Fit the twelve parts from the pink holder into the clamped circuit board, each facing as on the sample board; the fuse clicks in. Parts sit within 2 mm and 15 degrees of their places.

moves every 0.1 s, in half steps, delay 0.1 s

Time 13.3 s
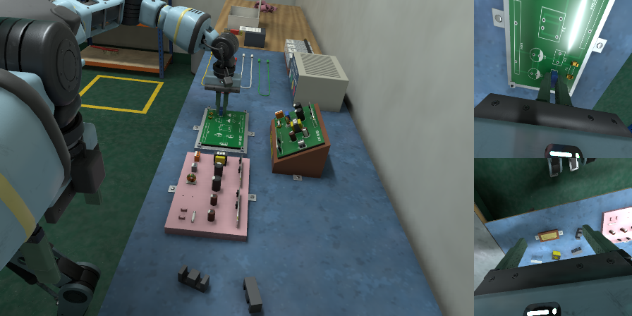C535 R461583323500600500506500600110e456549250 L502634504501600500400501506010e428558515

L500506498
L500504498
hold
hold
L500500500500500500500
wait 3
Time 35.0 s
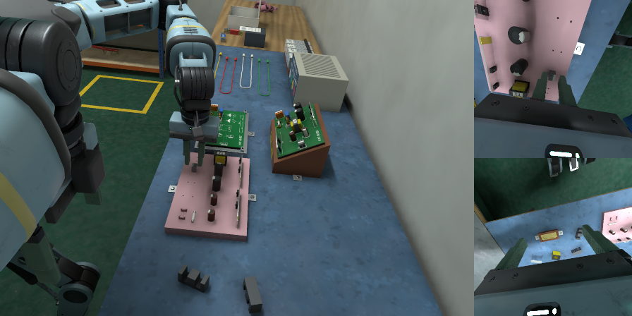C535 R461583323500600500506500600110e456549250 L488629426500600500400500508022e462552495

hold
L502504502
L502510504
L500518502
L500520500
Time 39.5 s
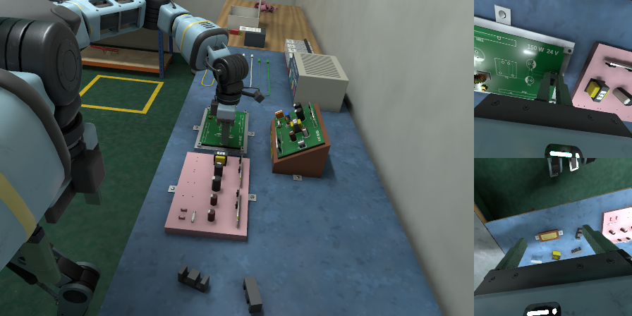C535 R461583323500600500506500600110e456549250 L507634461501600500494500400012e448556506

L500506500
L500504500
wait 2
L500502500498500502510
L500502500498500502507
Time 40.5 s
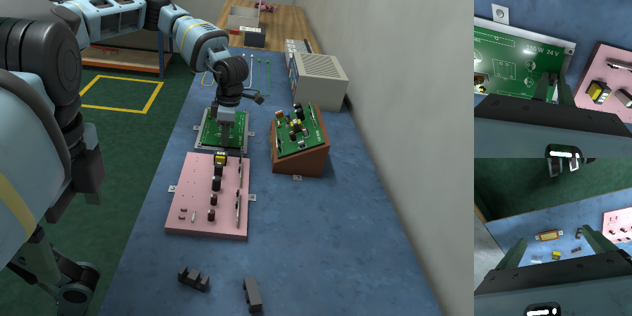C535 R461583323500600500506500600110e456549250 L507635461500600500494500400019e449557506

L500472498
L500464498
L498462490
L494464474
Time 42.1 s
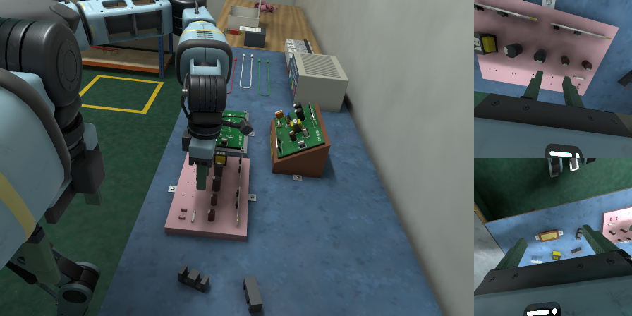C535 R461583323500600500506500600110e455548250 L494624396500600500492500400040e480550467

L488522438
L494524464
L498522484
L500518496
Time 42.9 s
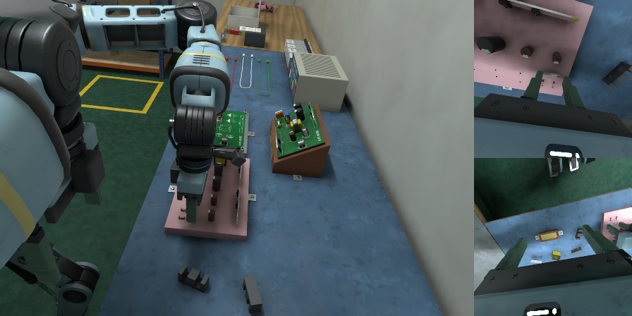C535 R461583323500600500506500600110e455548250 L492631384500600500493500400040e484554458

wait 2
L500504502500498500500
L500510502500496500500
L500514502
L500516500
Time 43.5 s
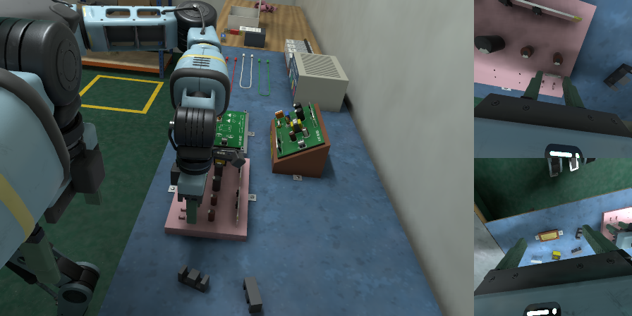C535 R461583323500600500506500600110e455548250 L492633385500600500494500400040e484554458

L500514500
L500510500
hold
L500502500500500500487
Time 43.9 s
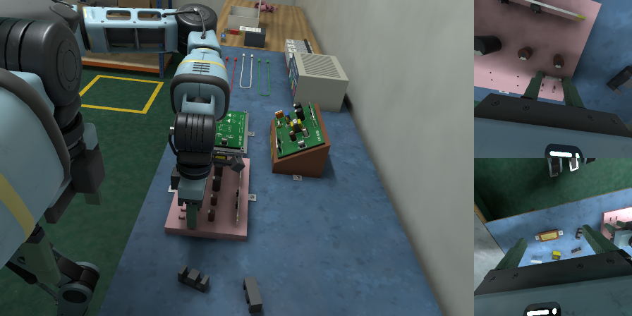C535 R461583323500600500506500600110e455548250 L492635385500600500494500400040e484556458

hold
hold
hold
L500498500
L500490500500500500494
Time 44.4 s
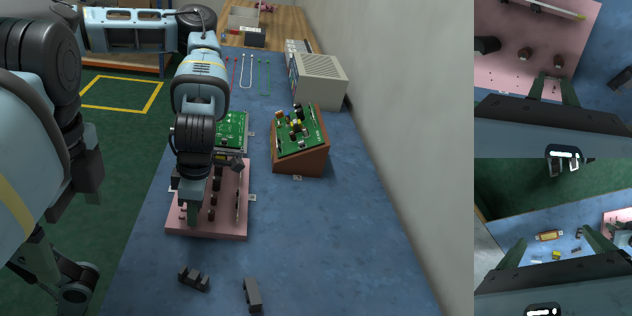C535 R461583323500600500506500600110e455548250 L492635385500600500494500400031e484556458

L500482504
L500472520
L500464544
L502466576e472472570
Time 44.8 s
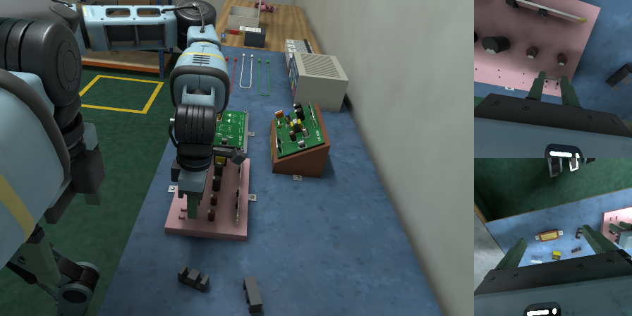C535 R461583323500600500506500600110e455548250 L492630388501600500494500400031e483554460

L500474602e456474594
L500484620
L502492626
L502502630
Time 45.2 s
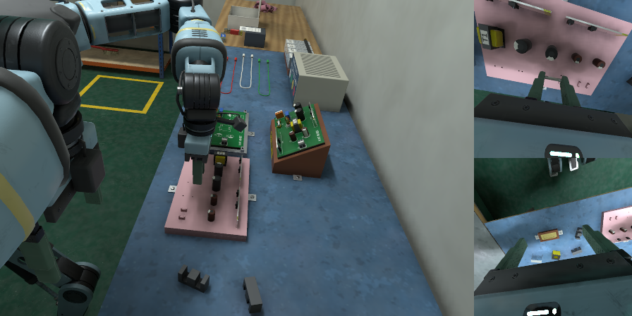C535 R461583323500600500506500600110e455548250 L492625411501600499494499400031e474549480

L504500630e414504594
L502500628e412506580
L500500628e406514574
L502500628e408514562
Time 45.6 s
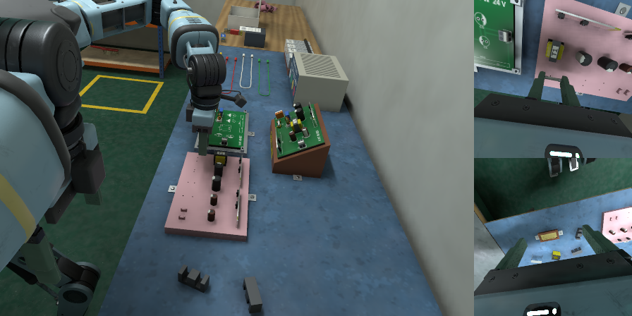C535 R461583323500600500506500600110e456549250 L493625440500600499494499400031e455551501

L502502628e412512550
L502500628
L502500628500502500500
L502502626
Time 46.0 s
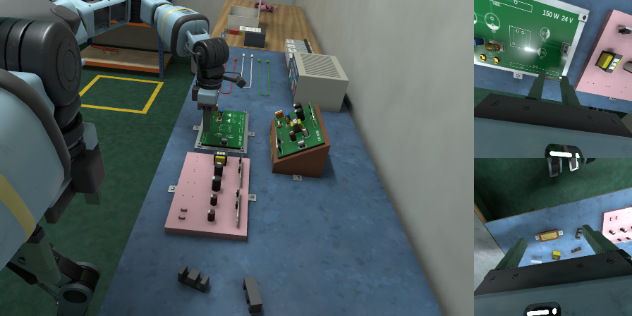C535 R461583323500600500506500600110e456549250 L493626468500600499494500400031e435555513

L502504626
L504510606
L502516586
L502520554
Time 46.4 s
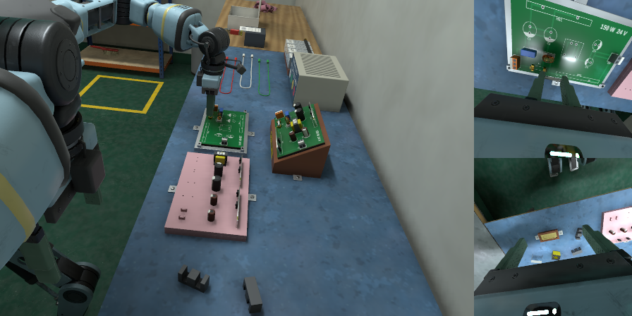C535 R461583323500600500506500600110e456549250 L494627493500600499494499400031e422559517

L502520526
L502518510
L500514502
L500508498
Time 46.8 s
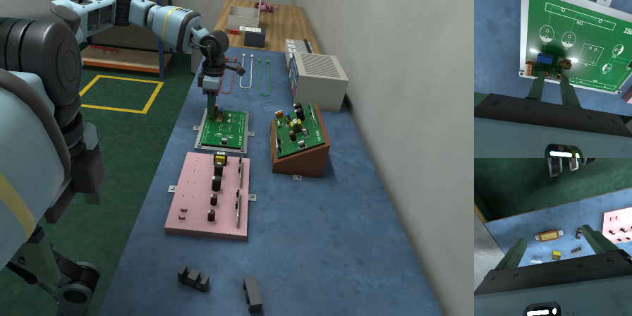C535 R461583323500600500506500600110e456549250 L494631499500600500493500400031e421559517

L500504498
hold
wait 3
L500502502
hold
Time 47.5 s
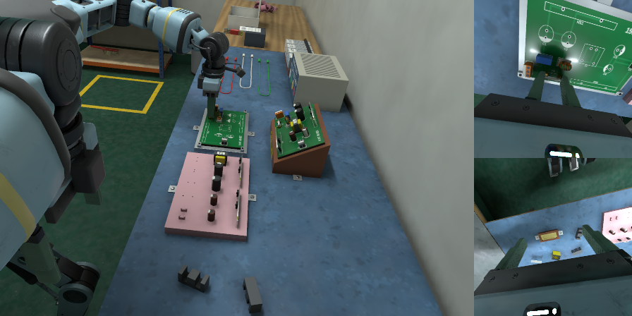C535 R461583323500600500506500600110e456548250 L494632499500600500494500400031e421560517

L500504500
L500504500
L500506500
L500506500
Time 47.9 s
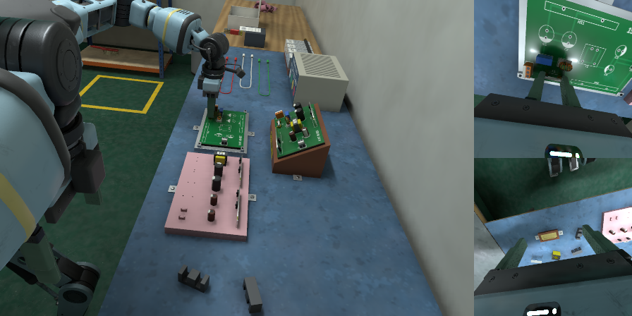C535 R461583323500600500506500600110e456548250 L494633499500600500493500400031e421560517

L500504500
L500504500
hold
hold
L500500500
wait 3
L500500500500500500510
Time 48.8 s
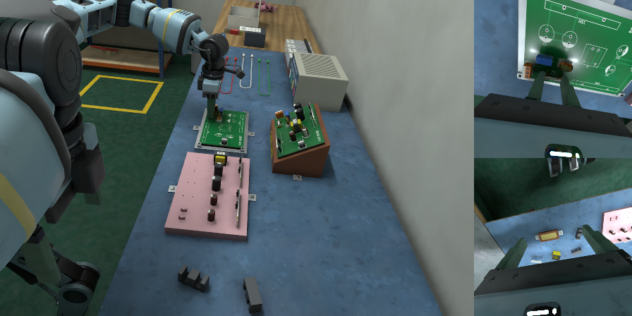C535 R461583323500600500506500600110e456549250 L494633499500600500494500400031e421560517

L500500500500500500507
hold
hold
L500498500
L500494500
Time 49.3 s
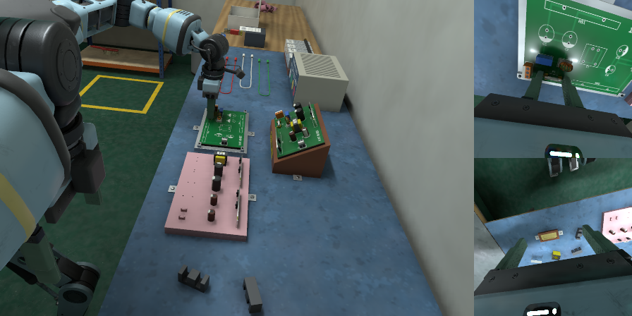C535 R461583323500600500506500600110e456548250 L494633499500600500494500400038e421560517

L500490500
L500490500
L500492500
hold
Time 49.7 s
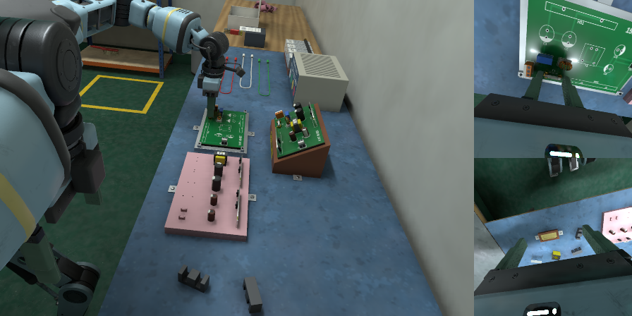C535 R461583323500600500506500600110e456548250 L494632499500600500494500400038e421560517

hold
L500500500500500500462
hold
hold
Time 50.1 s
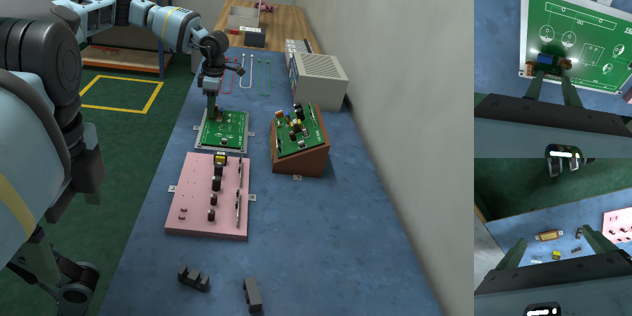C535 R461583323500600500506500600110e456548250 L494631499500600500494500400030e421560517

hold
hold
L500504500
L500508500
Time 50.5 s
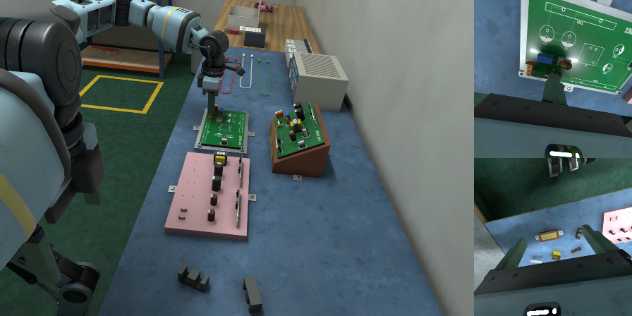C535 R461583323500600500506500600110e456548250 L494631499500600500494500400000e421560517

L500508500
L500508500
L500512500
L500514500
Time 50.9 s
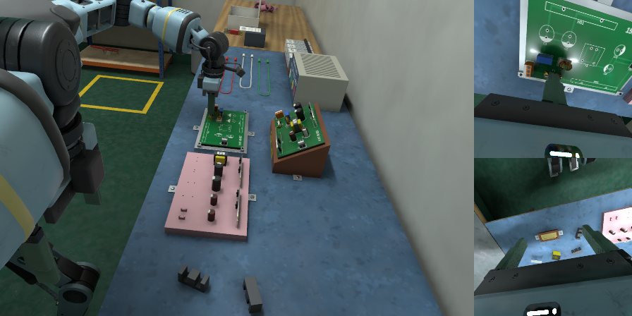C535 R460583323500600500506500600110e456548250 L494632499500600500494500400000e421560517

L500518500
L500520500
hold
hold
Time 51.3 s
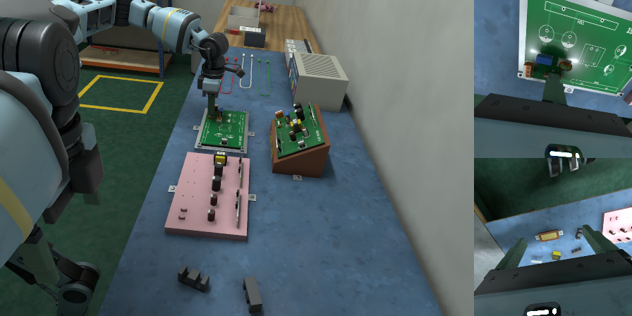C535 R460583323500600500506500600110e456548250 L494633499501600500494500400000e421560517

hold
hold
L500500500
L500484496500502500500
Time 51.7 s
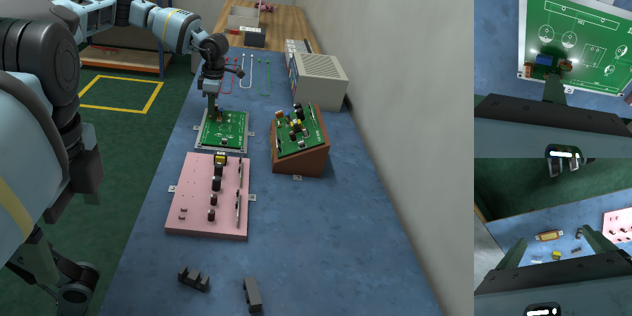C535 R460583323500600500506500600110e456549250 L494633499500600500494500400000e421560517

L502468480500508500500
L502460462500516500500
L504464434500530500500
L508474408500540500500
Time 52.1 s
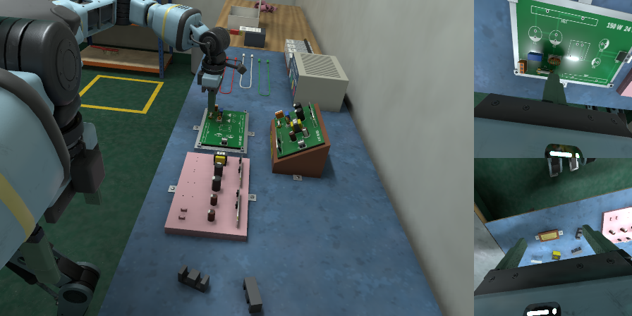C535 R461583323500600500506500600110e456548250 L494626493500600500484500401000e422559517

L510486392500546500500
L510496386500550500524e566482480
L510500386500552500500
L510498386500550500500
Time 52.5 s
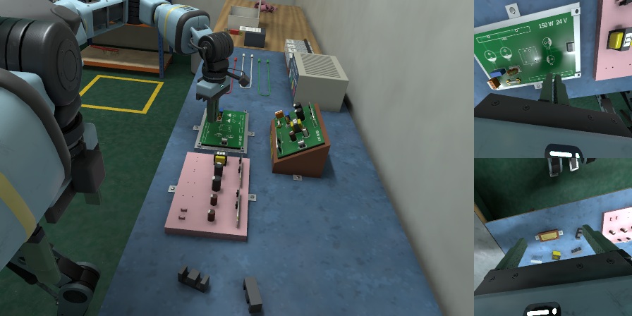C535 R461583323500600500506500600110e456549250 L496624469501600501450501413012e432556514

L508500386500550502500
L510500386498550500500
L510500386498550500500e580484446
L510500384500552500500e582484436
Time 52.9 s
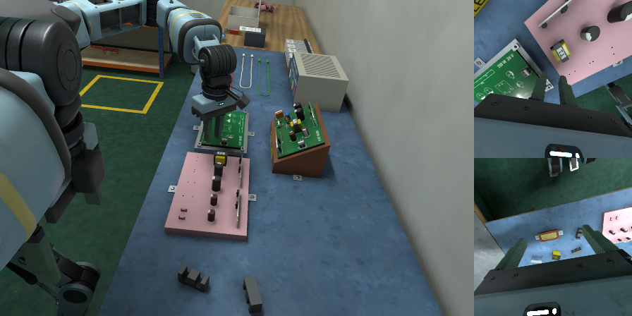C535 R461583323500600500506500600110e456548250 L498624444501600500421500439024e450554505

L512500384500552500500e580490428
L512500384498550500500e574492422
L510502384500550500500
L508502390500548500500
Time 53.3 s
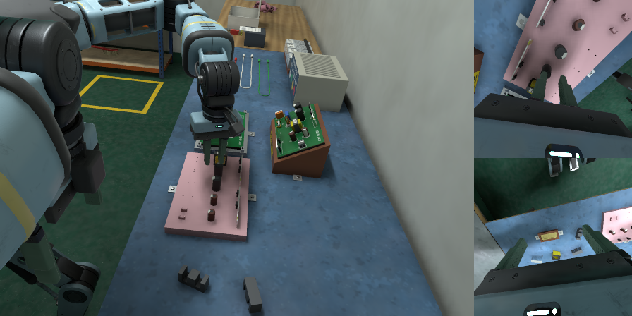C535 R461583323500600500506500600110e456548250 L501624418500600500403500474024e468551489

L506506404500542500500
L508510422498534500500
L506514450498522500500
L502514478500510500500
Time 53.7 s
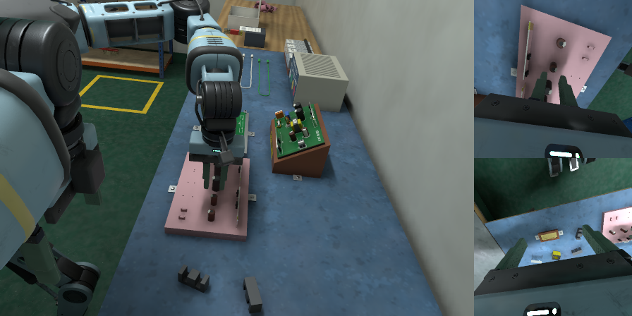C535 R461583323500600500506500600110e455548250 L502625398500600500400500503024e479553471

L500512492500504498500e504498492
L500512498
hold
hold
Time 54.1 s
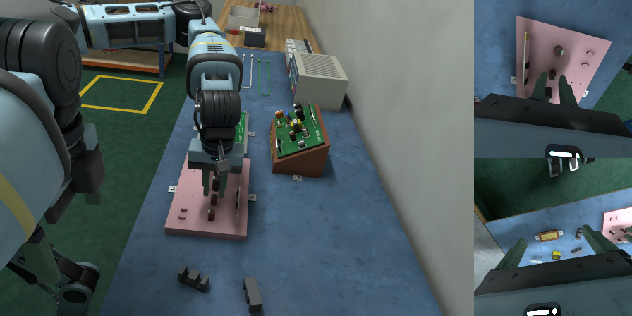C535 R461583323500600500506500600110e456549250 L502628397501600500400501506024e481553468

L500502502
hold
L500500500
hold
L500500500
L502506500
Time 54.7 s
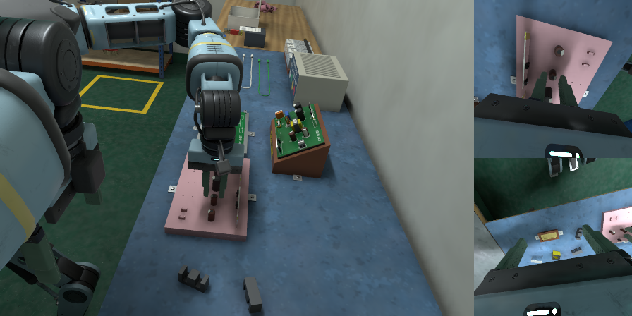C535 R461583323500600500506500600110e456548250 L502628397501600500400501506024e481553468

L502512500
L500520500
L500526500
L500522500
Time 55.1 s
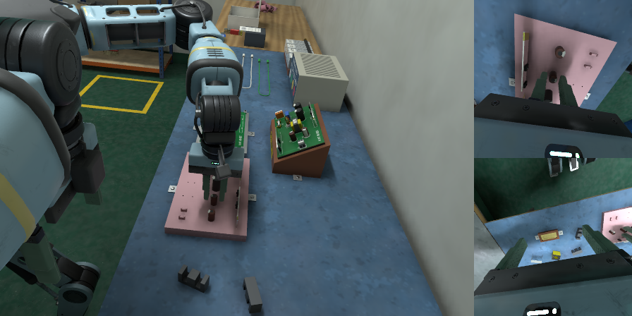C535 R461583323500600500506500600110e456548250 L503631397501600500400501506024e481555468

L500512500
L500506500
L500502500500500502487
hold
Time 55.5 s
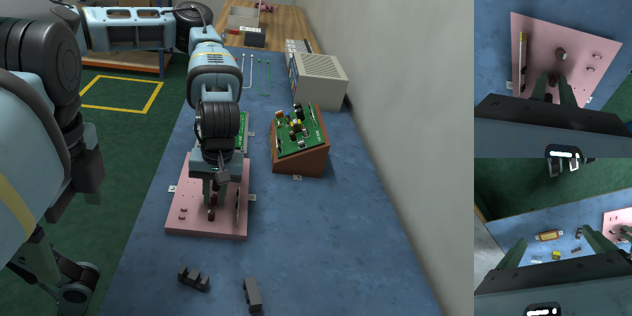C535 R461583323500600500506500600110e456548250 L503634397501600500400501506024e481557467

hold
hold
L500498500
L500490500500500500495
L500480502500498500504
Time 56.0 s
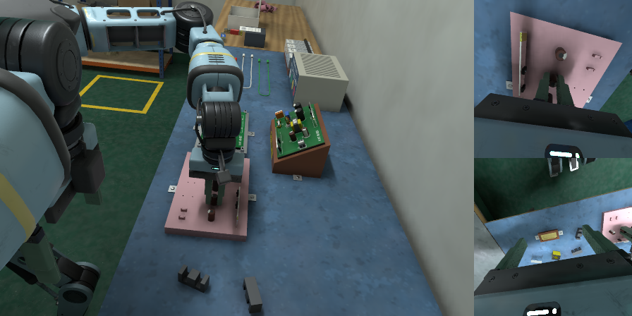C535 R461583323500600500506500600110e456548250 L503634397500600500400500506015e481557467

L500466506500496500500
L502456514500492500500
L504456536500478500500
L506462560500464500500
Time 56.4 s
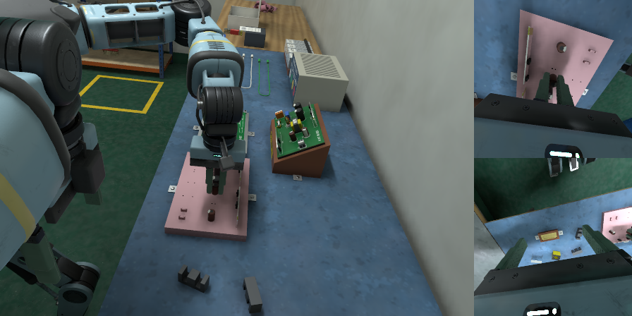C535 R461583323500600500506500600110e456548250 L503625401500600500400500497015e479552472

L508474582500452500500e462482564
L512486598500442500500e452488574
L512496602500438500500e448496572
L512500604500438500500
